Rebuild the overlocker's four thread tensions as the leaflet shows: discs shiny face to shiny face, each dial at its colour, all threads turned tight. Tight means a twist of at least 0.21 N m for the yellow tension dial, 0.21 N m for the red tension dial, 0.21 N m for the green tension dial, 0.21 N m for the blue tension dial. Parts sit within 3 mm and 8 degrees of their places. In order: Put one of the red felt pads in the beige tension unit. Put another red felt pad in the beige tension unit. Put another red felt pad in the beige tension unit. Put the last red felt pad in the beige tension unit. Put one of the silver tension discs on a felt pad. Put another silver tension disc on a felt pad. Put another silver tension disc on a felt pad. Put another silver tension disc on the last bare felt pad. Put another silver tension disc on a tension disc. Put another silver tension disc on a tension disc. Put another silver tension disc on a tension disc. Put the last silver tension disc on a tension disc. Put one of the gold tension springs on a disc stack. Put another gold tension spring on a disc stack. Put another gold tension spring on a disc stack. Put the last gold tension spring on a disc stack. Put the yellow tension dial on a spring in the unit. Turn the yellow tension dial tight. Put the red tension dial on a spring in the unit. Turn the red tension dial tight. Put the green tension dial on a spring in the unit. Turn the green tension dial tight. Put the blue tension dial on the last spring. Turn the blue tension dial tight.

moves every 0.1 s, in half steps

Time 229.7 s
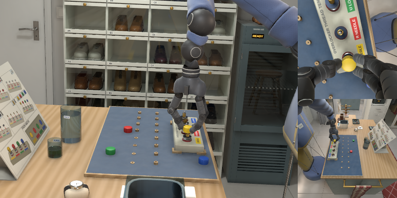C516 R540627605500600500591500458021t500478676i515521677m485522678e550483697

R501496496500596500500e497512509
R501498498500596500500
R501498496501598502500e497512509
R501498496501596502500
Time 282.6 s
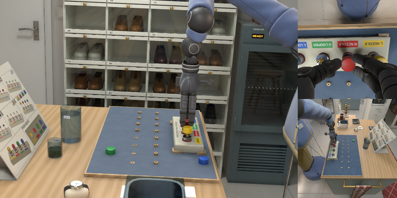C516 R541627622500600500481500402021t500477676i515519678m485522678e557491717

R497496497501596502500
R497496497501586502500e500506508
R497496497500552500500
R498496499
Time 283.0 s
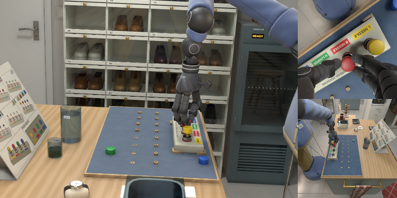C516 R542627622501600500437500422021t500476676i515518677m485522678e557492717

hold
R498496499501502502500
hold
hold
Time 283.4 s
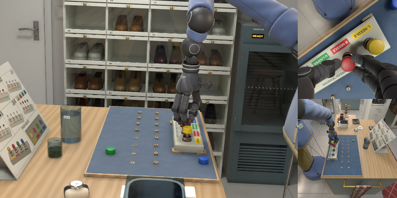C516 R542627622500600500437500422021t500476676i515518677m485522678e557492717

R498496499500524500500
R498496499500548500500e502504508
R498496499501568502500
R499496498501576502500
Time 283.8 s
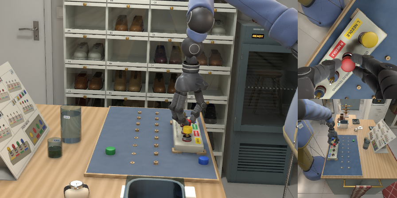C516 R542627621500600500413500450020t500476676i515516677m485522678e556493717

R498496501501552502500i500491497m500481493
Re506500505
hold
hold
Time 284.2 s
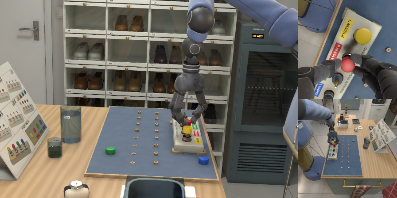C516 R542627621500600500407500464020t500476676i515516677m485522678e556493717

R499496502500498500500t500514495i500495498m500485495
R499496502500494500500t500505498i500498499m500495498
R499496502502492499500t500499500i500501500m500501500
R499496502502494499500t500498500i500502500m500502500
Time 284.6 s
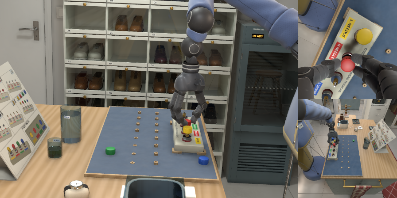C516 R541627621500600500409500459024t500474677i515518677m485523678e556493717

R499496502500496500500t500497500i500503500m500503500
Rt500497500i500503500m500504500
Rt500495500i500510500m500505500
Ri500510500m500503500
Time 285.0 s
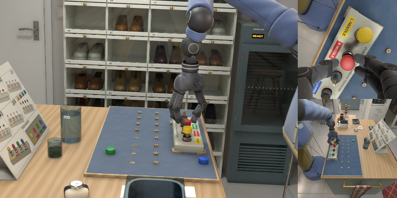C516 R541626622500600500409500459033t500470677i515524678m485528678e557493718

Rt500499500i500510500
R503496497i500503501
R501482498501496502500
R494468493501488502500i500498500
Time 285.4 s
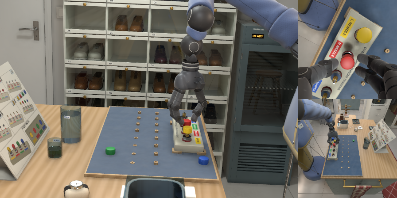C516 R541624622500600500410500456037t500470677i515530678m485528678e557492718

R468464478500466500500e504480484
R441470464501442498500e487482464
R426484455502426499500e475490453
R424496456500418500500e471496452
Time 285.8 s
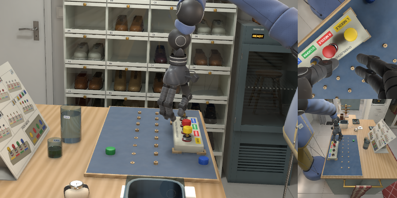C516 R528620615500600500438501421036t500470677i515529678m485528678e555488711

R427502459498414501500e473498452
R432506460498412501500e473498452
R434508461499410502500e474500447
R434510461499412502500e474500447
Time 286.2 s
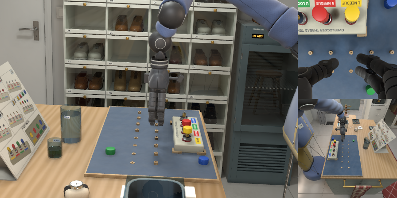C516 R512621607501600500500500400036t500470677i515529678m485528678e549487699

R436512461499412502500e474500443
R436514461501412502500e475498439
R433514460499410502500e475502439
R430516461498410501500e476504434
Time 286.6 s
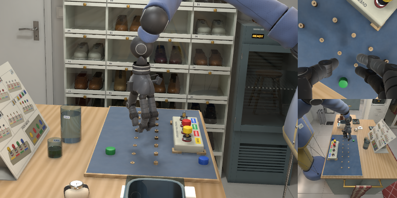C516 R497625598501600500562500422036t500470677i515529678m485528678e544486685

R427520457498412501500e474506426
R422526455499414502500e471514423
R424530456499430502500e460542443
R434532461499452502500e460554456
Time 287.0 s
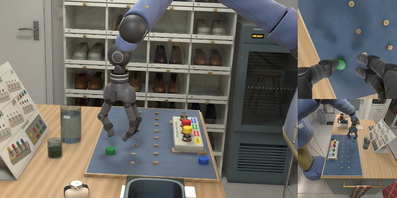C516 R480631589501600500595499467036t500470677i515529678m485528678e537489669

R455528474499476502500e470544469
R476522484
R493510492
R501502496501500502500
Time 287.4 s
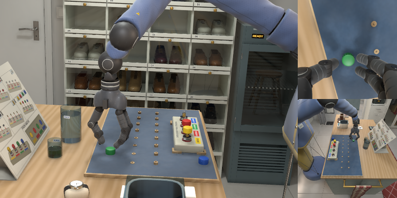C516 R475636587501600500596499474036t500470677i515529678m485528678e533495665

hold
R502498499
hold
hold
hold
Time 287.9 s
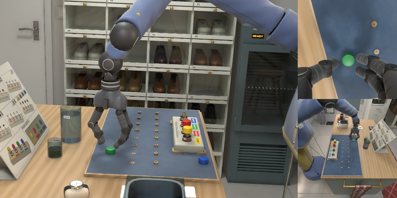C516 R475636587500600500597500474036t500470677i515529678m485528678e533495665

R502496499
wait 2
R501498498
hold
R501502498
R501510498
R501518498
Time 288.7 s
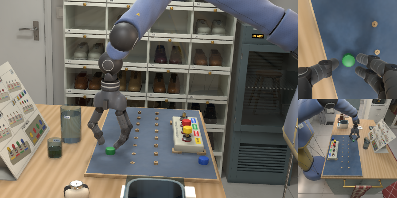C516 R475637587500600500597500474036t500470677i515529678m485528678e533496665

R501522498
R501522498
R503516497
R504506499
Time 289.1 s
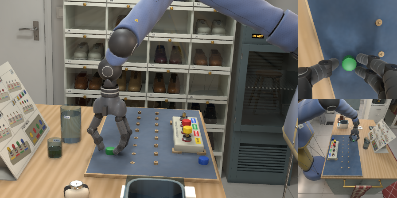C516 R474642587500600500597500474036t500470677i515529678m485528678e531499664

hold
hold
R501498498t500504500i500497500m500496500
Rt500505500i500495500m500494500
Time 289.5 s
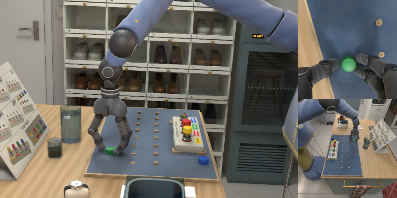C516 R475642587500600500597500474033t500472677i515528678m485527678e531499664

Rt500505500
Rt500505500i500495500m500494500
Rt500502500i500495500m500498500
Rt500500499m500499499
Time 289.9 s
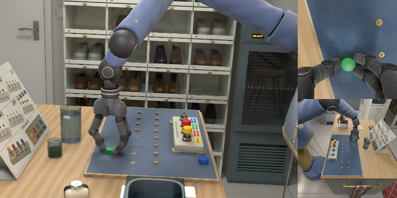C516 R475642587500600500597500474025t500475677i515522678m485523679e531500664

Rt500500499i500499500
Rt500508498i500496499m500493498
Rt500516495i500492497m500488497
Rt500516495i500491497m500488497
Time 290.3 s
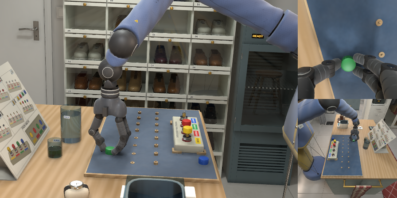C516 R475642587500600500597500474022t500477676i515521678m485522678e531500664

Ri500490496m500487496
hold
Rt500514495i500489496
Rt500515495m500486496
Rm500486495
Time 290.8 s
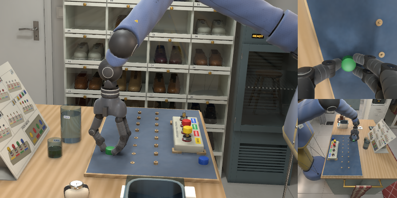C516 R475642587500600500597500474022t500477676i515521678m485522678e531500664

R501496498
R501488498
R504478499500498500500
R512464505500488500500
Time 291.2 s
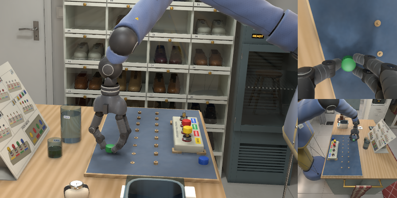C516 R475639587500600500597500476022t500477676i515521678m485522678e532498665

R521452513500474500500t500516494i500488496m500486495e517474522
R540446528500458500500t500517494e523474547
R559446543500442500500t500518493m500485495
R571450554500430500500t500519492i500487495m500484494
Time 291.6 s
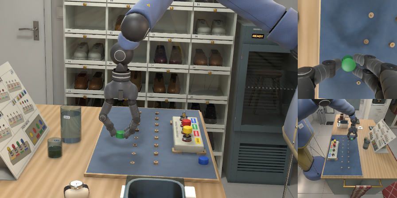C516 R484628595499600500599501511021t500477676i515521678m485522678e538490674

R578456558501422498500e546454563
R579464555501416498500e540474571
R577470556499414498500
R576474557501414498500e545474566
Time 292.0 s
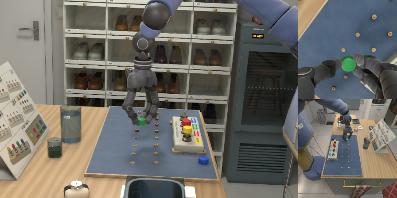C516 R501621607499600500574501567021t500478676i515521677m485522678e549481689

R577476556501414498500e539492574
R580478557501414498500
R581482559501416498500
R582484559501418498500e546506582
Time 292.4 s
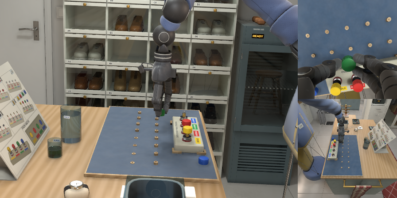C516 R518617620499600500519500598021t500478676i515521677m485522678e560477704

R582486559499420498500e546518589
R582490563499426498500e554510582
R583490561501434498500e547528588
R577496556501452498500e542540583
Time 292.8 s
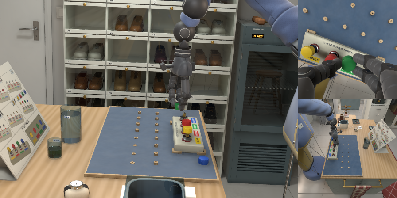C516 R536615634500600499467500594021t500478676i515521677m485522678e571481723

R565502549502472499500
R547508532502488499500
R528510517
R512508505
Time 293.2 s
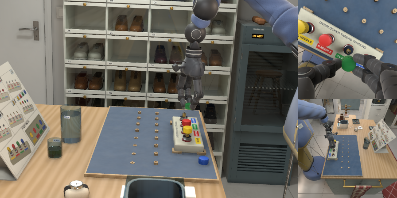C516 R545617640499600500458500591021t500478676i515521677m485522678e577484733

hold
hold
hold
R494502495
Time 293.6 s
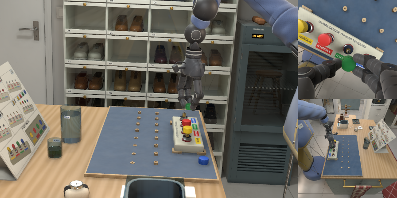C516 R545618640500600500459500591021t500478676i515521677m485522678e577485733

R487508491
R484516490
R489520491
R494518493
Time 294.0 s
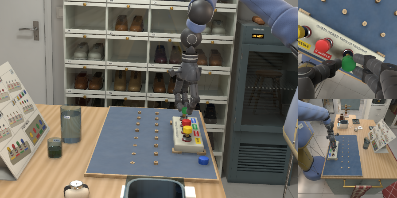C516 R541622639500600500459500591021t500478676i515521677m485522678e573487731

R499516496
R501512498
R501506498
R501502498
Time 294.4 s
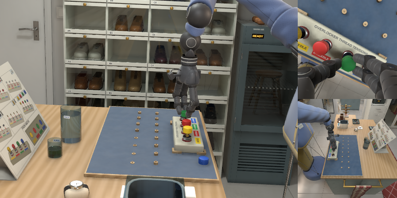C516 R541624639500600500459500591021t500478676i515521677m485522678e571489731

R501504498
R501506498
R501508498
R503506497
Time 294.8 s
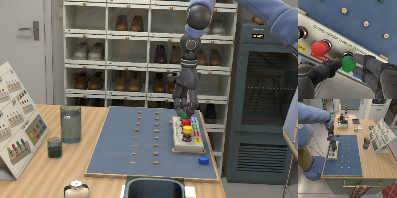C516 R541626639500600500459500591021t500477676i515520677m485522678e570490730

Re501500502
R501498498
hold
hold
hold
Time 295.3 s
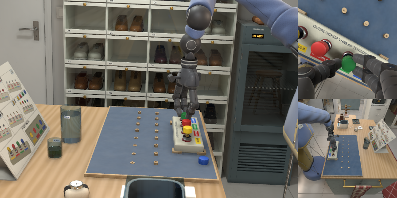C516 R541626639500600500459500591021t500477676i515520677m485522678e570489730

R501498498500522500500
R499498498500548500500
R499498498500570500500e502508508
R499498498500588500500
